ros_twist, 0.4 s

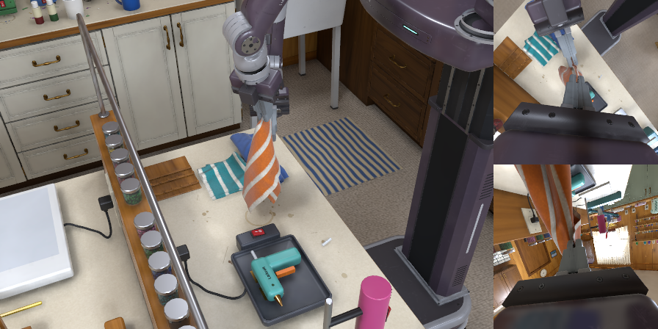R 441 -4 1024, 36 89 -29, -92 38 4, 3. L 466 30 1112, -24 -18 -96, -63 78 1, 3. Base. Camera 823 925 1780, -25 -72 -64, -93 36 -4

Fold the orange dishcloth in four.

right_twist: {linear: {x: 0.024, y: 0.001, z: 0.008}, angular: {x: 0.16, y: -0.12, z: 0.04}}
right_gripper: {position: 0.000}
left_twist: {linear: {x: 0.005, y: -0.011, z: 0.015}, angular: {x: 0.14, y: -0.18, z: 0.30}}
left_gripper: {position: 0.004}
cmd_vel: {linear: {x: 0.000, y: 0.000}, angular: {z: 0.000}}
